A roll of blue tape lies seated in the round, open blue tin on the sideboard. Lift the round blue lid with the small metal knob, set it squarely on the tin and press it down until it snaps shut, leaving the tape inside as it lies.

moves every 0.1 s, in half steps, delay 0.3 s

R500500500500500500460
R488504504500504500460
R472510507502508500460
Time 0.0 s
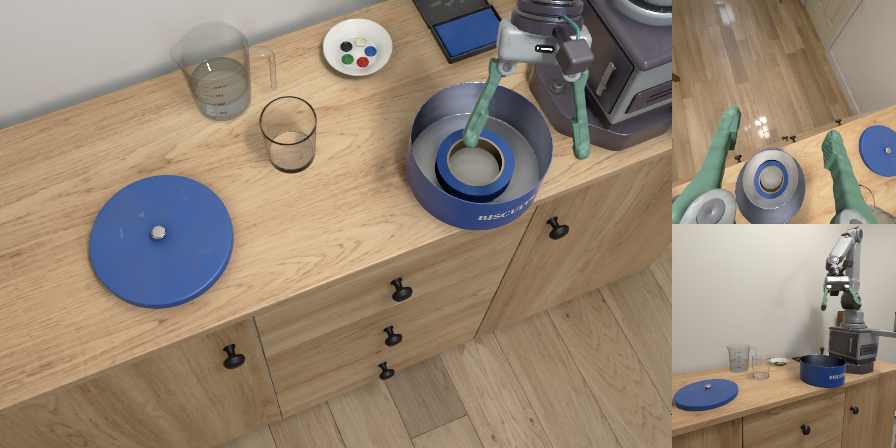C564 R546690364494579439401503514100

R448518513502514500463
R426524519502520500500
R408530524504524500500
R400536524506526500500
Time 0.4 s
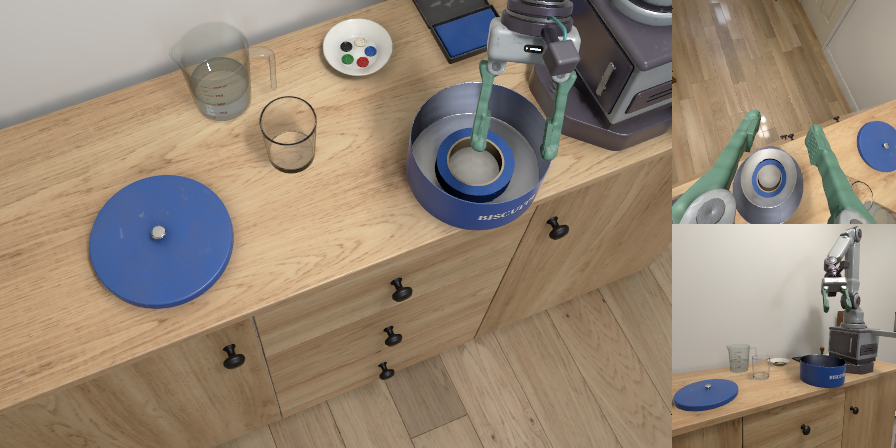C564 R541691365492580440402503518048

R398540524506526502500
R398540522504524502500
R398540520504522502500
R398542518504522502500
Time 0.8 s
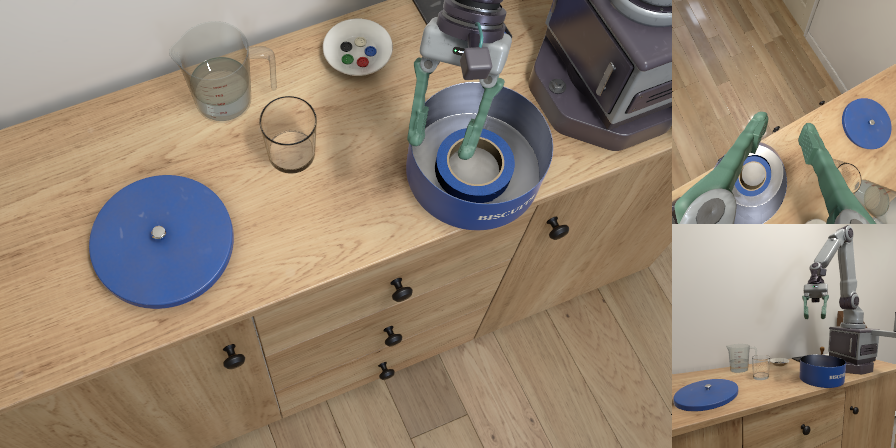C564 R522698370482581445406503535040

R398546514504522502500
R398548512502524502500
R400548510502522504500
R400550508502522504500
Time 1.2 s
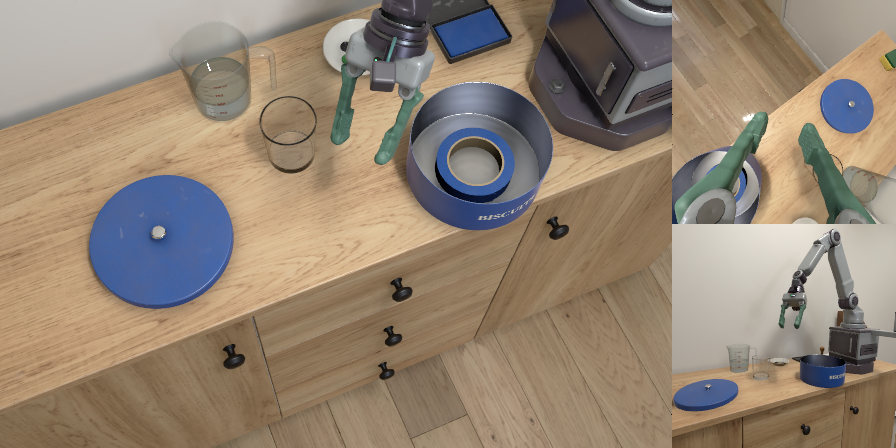C564 R500707375473583451413501549040

R402552504500522504500
R402554502498522504500
R404556498498520506500
R404560494498520506500
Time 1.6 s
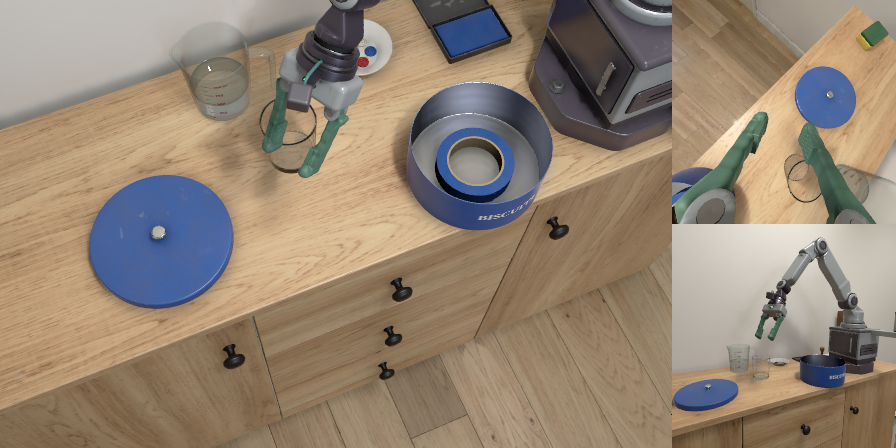C564 R478718377465583457422499563040

R406562490496522508500
R408564488494522510500
R414564482492520510500
R418562478490520512500
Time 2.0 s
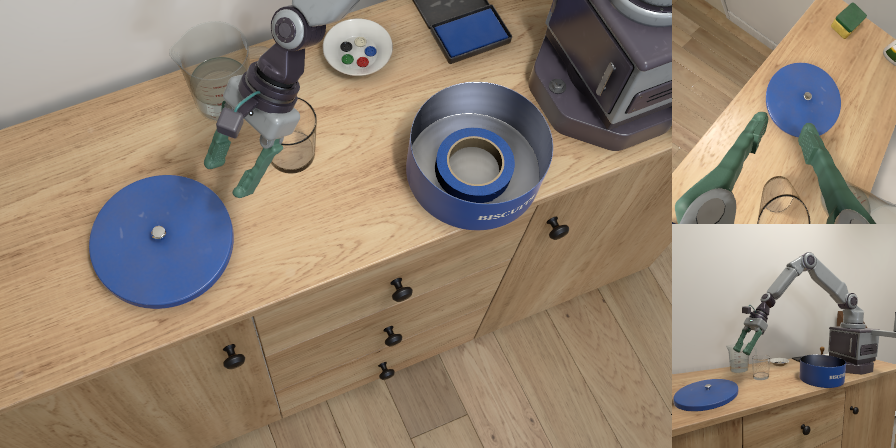C564 R458731377456581462432498574040

R430554479490518512500
R446542481490514510500
R466524485494508508500
R486510490
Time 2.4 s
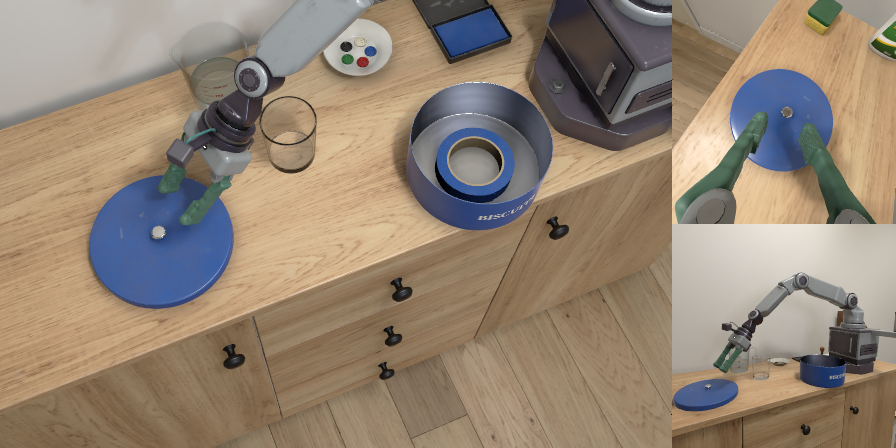C564 R441745375445576464444499583040

hold
hold
hold
hold
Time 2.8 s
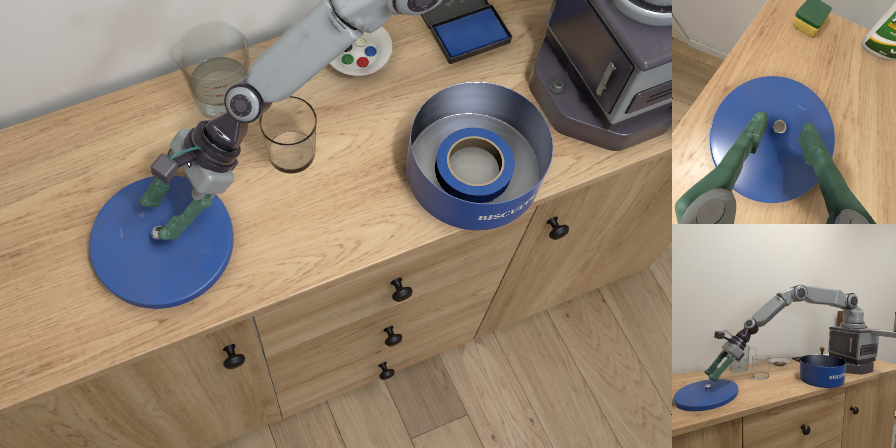C564 R435750373441572464448500586040

R494510494
R486520490
R486528490
R486530492
R492528496
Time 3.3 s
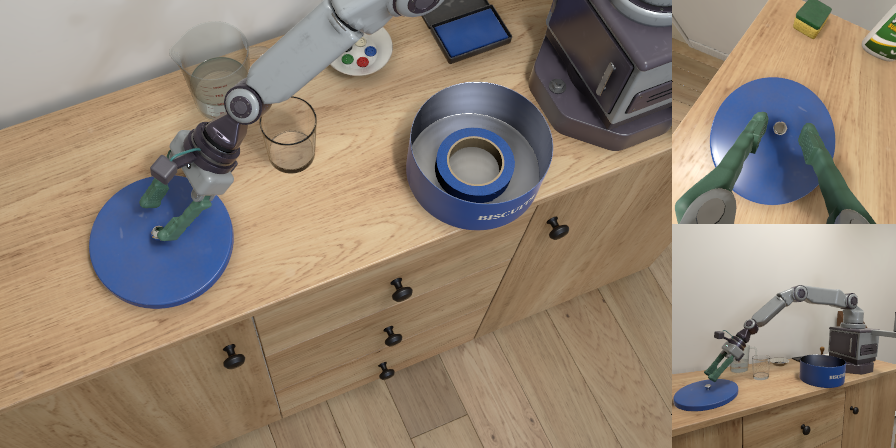C564 R435751372440572464448500586040

R496520498
R498510500
hold
hold
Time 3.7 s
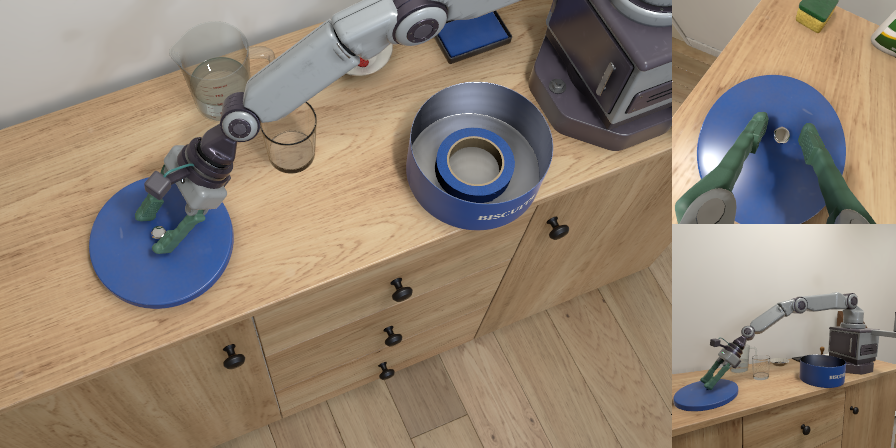C564 R432757371441572464448500586040

R500500500500500500460
hold
hold
hold
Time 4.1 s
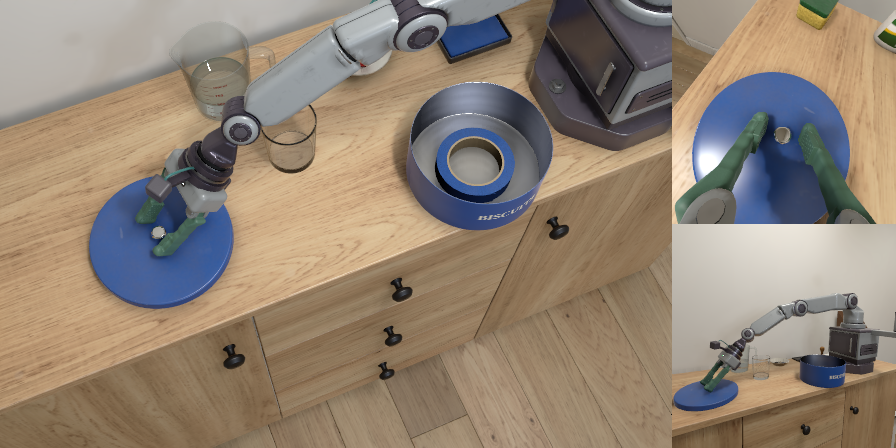C564 R432758370441572464448500586040

R500496500
R500484500
R500466500498498500500
R506444500498490500500
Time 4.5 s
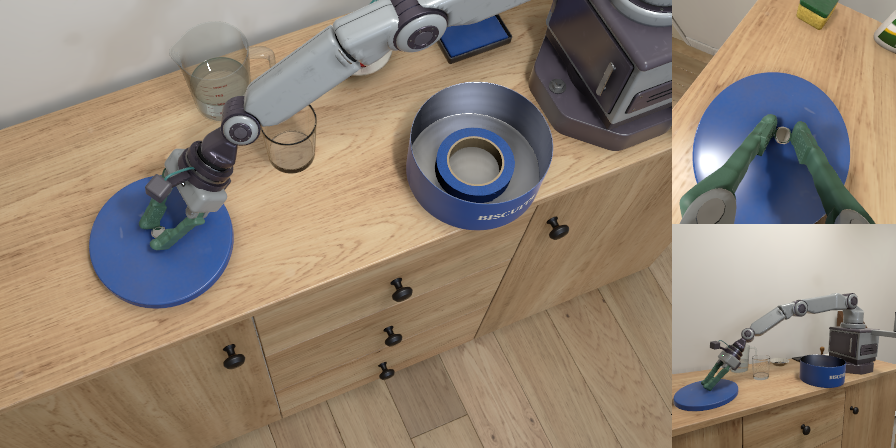C564 R432758370441572464448500586020

R512426502500484500500
R524422504500480500500
R536428507500476500500
R546434511500472500500
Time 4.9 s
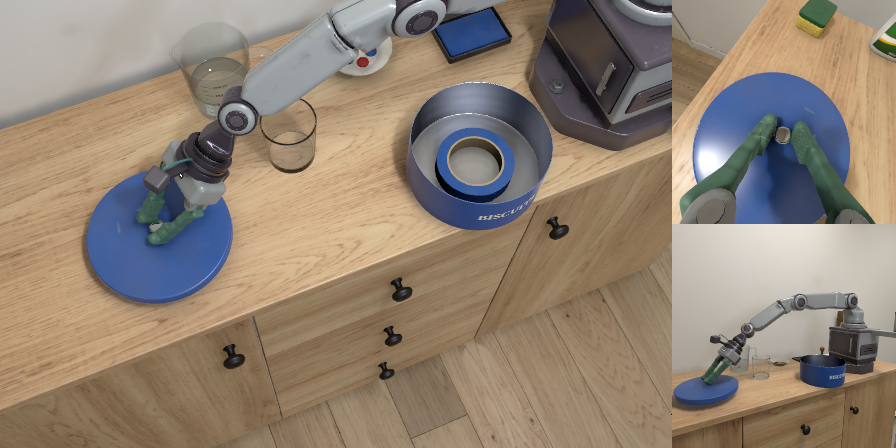C564 R433752370442572462446500584020

R560442515500470498500
R574454517500468498500
R582466520500464500500
R586478520500462500500
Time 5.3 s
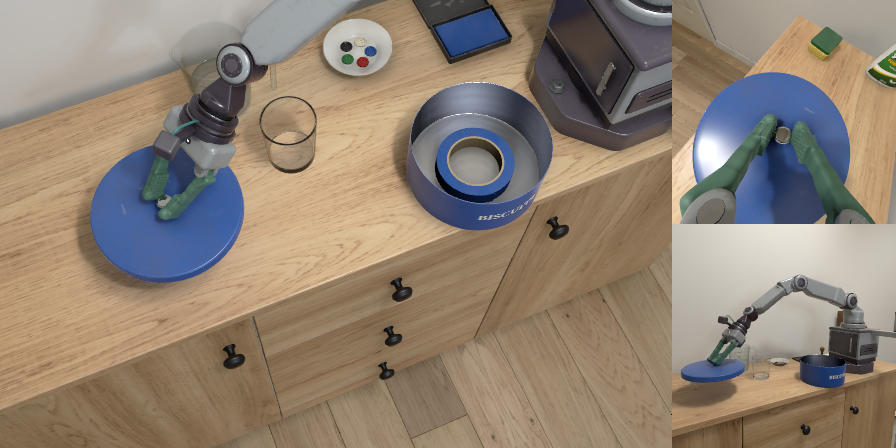C564 R440736372449572453432500574020

R588486520500462500500
R588490520500462498500
R584494520500462498500
R584498520500462498500
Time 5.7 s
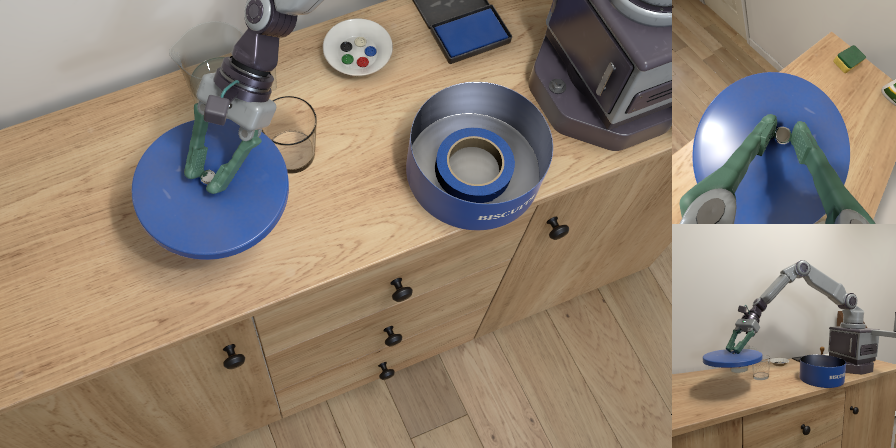C564 R456728376461572442416500555020

R586500520500462498500
R586502522500462498500
R588504522500462500500
R590504524500462500500
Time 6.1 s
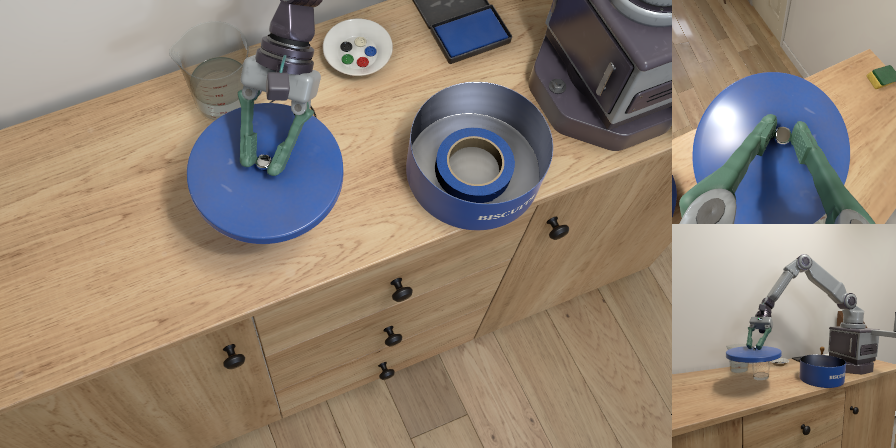C564 R474726380478572434405500531020

R594504524500460498500
R598504526500460498500
R601504528500462498500
R605504528500466498500
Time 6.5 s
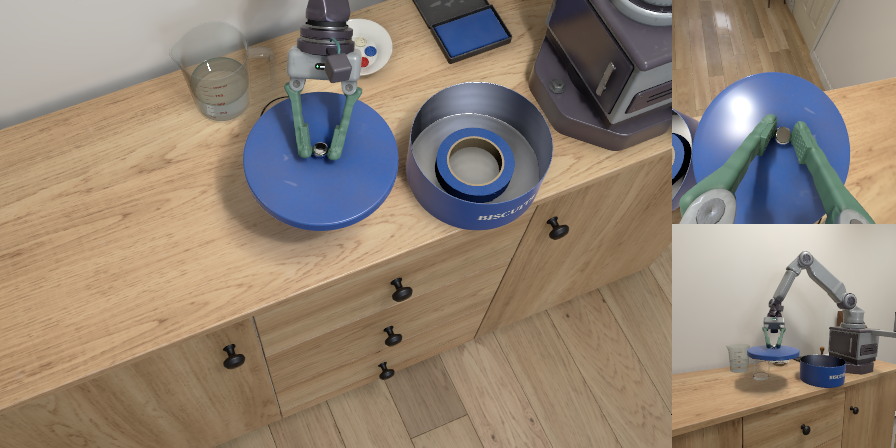C564 R492726385496572430400499505020

R605506528500468498500
R605508530502472498500
R605510530502482498500
R599512528
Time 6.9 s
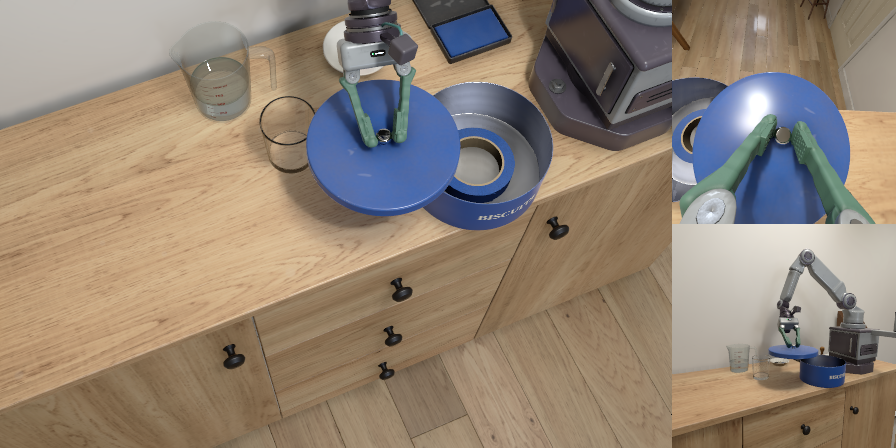C564 R513727390514572432402499479020

R586516524500496498500
R568522519
R544526511
R522524506
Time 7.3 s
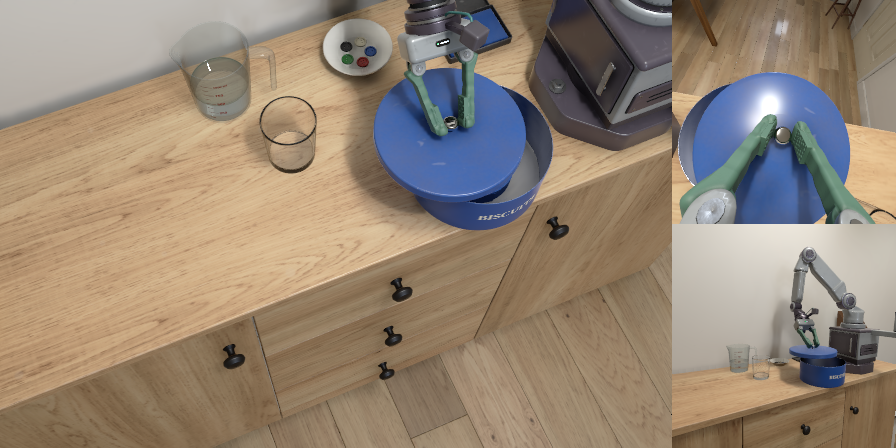C564 R535729396523572435406499466020

hold
R502504502
R500500500
hold
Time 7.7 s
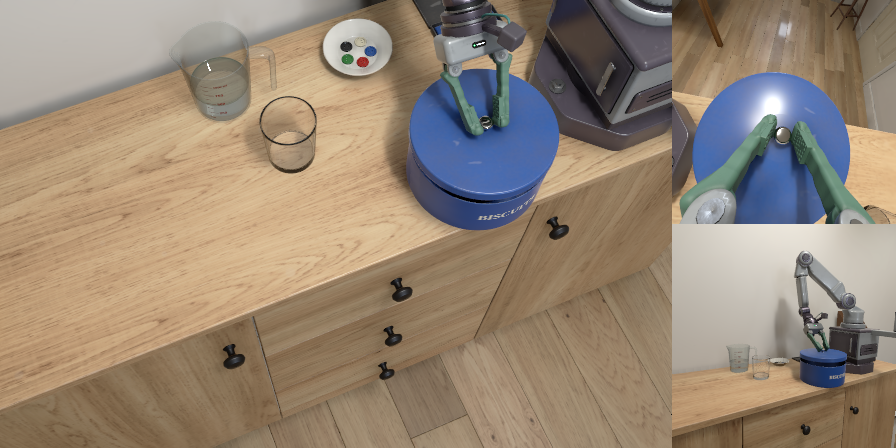C564 R545734399524572435406500465020

hold
R498504500
R498508502
R500512502
R500514500
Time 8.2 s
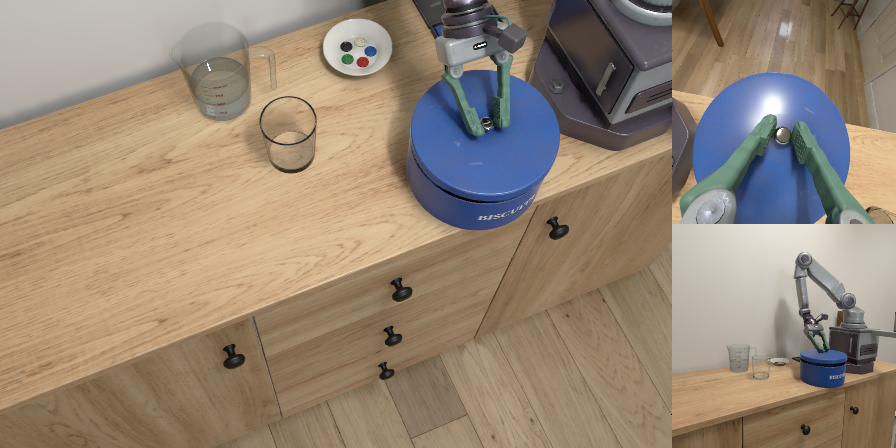C564 R545735399524572435406500465020

R500516500
R500516500
R500516500
R500514500
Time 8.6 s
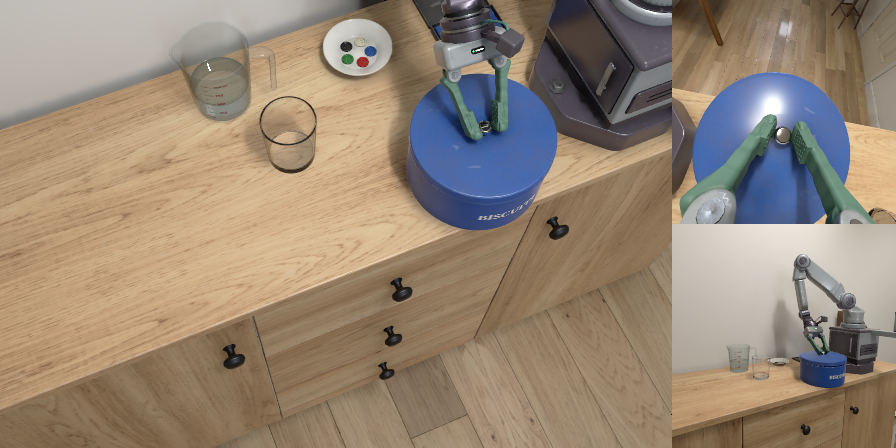C564 R545738399524572435406500465020

R500512500
R500508500
R500508500
hold
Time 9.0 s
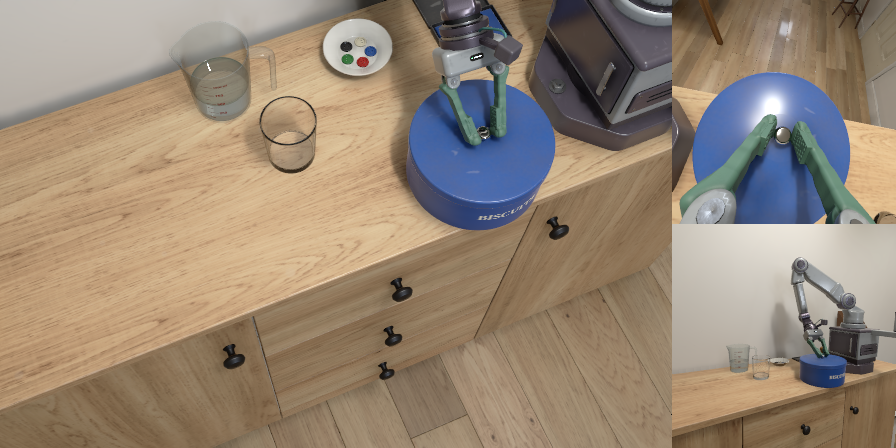C564 R545741399524572435406500465020

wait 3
R498508500
hold
hold
R500500500500500500525
hold
hold
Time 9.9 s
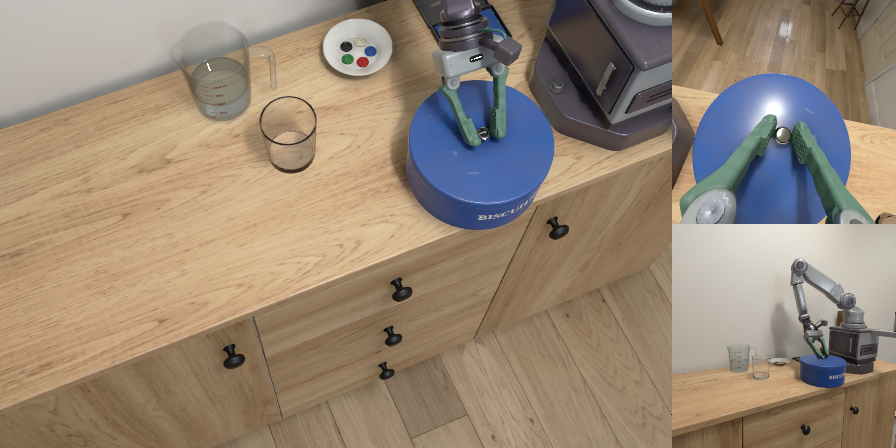C564 R545741399524571434406500465020

hold
hold
hold
R500496500
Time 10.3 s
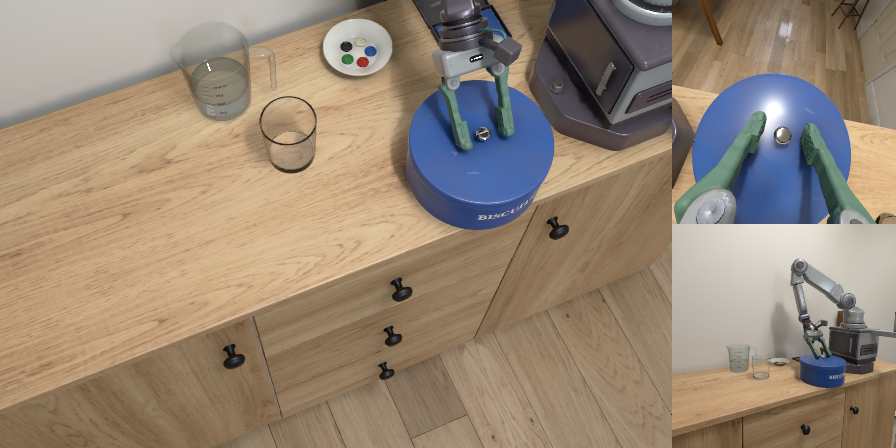C564 R545741399524571434406500465045

R498484500
R496470502502500500500
R492450506
R488436510
R484432512
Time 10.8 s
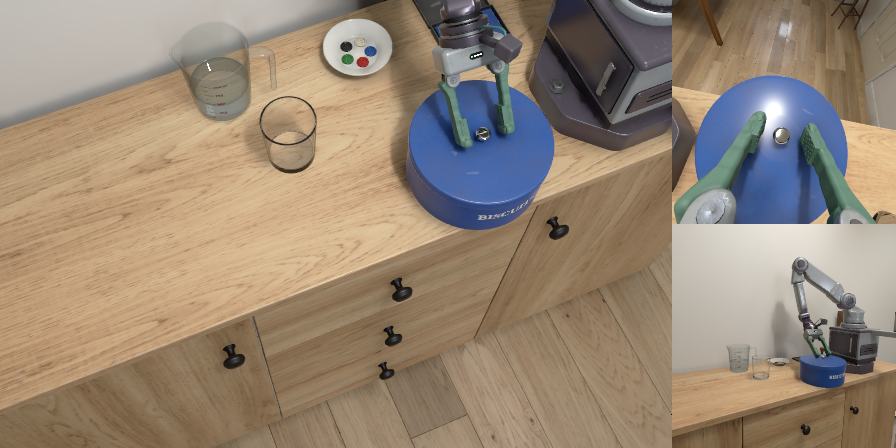C564 R545739399524572435406500465045

R482438512
R484452512
R488468510
R494484504
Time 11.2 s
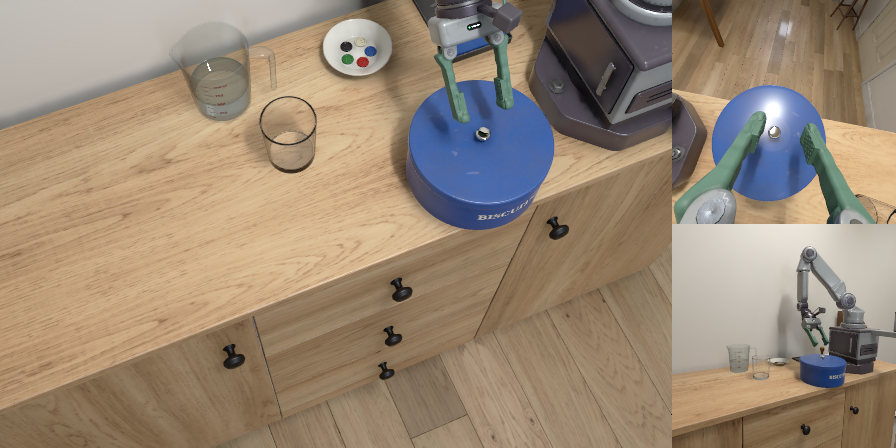C564 R542726401524572435406500465045

hold
R498500500
hold
hold
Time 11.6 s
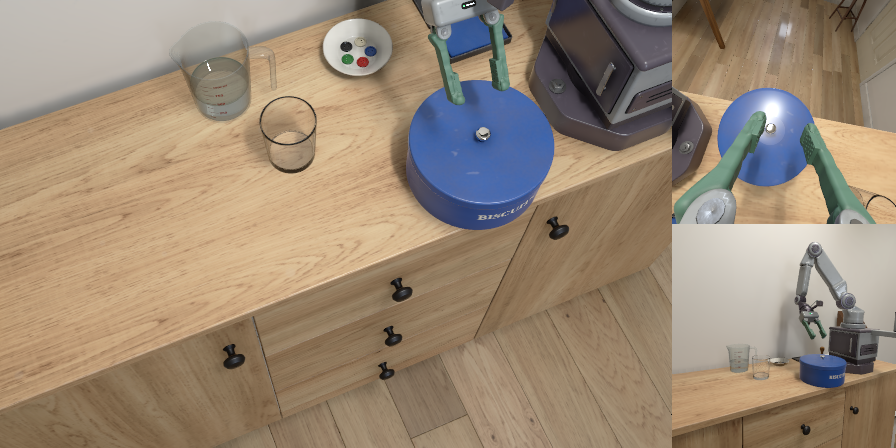C564 R540720403524572435406500465045

hold
hold
hold
hold
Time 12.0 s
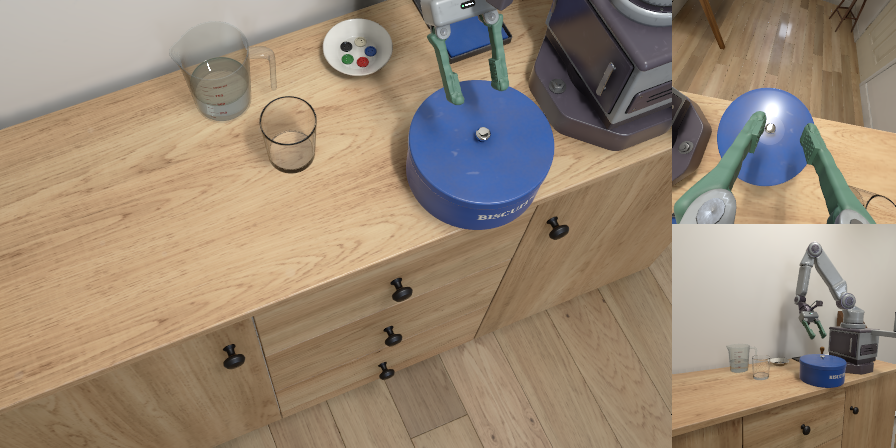C564 R540720403525572435406500465045

hold
hold
hold
